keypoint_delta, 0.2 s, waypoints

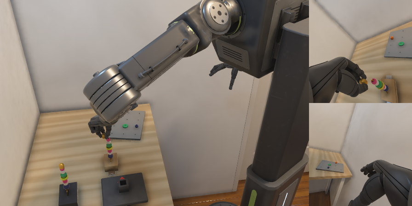R 273 676 1148, -49 86 -14, -76 -34 55, 81, tips 13 -10 103, 18 89 104, 3 90 105, -11 90 102, -24 88 86. L -183 722 857, 0 100 0, 76 0 -65, 7, tips 13 -29 104, 20 -50 105, 5 -49 105, -8 -35 47, -18 -35 43. Base. Camera 882, 0 57 82, 100 1 0

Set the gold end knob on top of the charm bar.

R500500500500500500500500500t500500500 L506501507495499504506499494t501489496i499506498m500505498r500499500l500500500 B500500500
